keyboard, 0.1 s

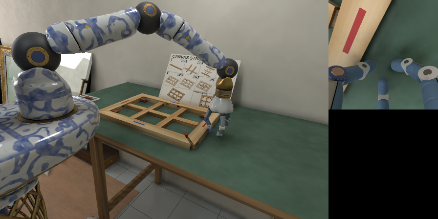R 228 374 700, -1 100 -1, 86 1 -51, 28, tips 0 -21 147, 20 12 147, -19 11 147. Base. Camera 404, 1 38 92, 100 -3 0

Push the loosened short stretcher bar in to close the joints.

> a7 w4 x1
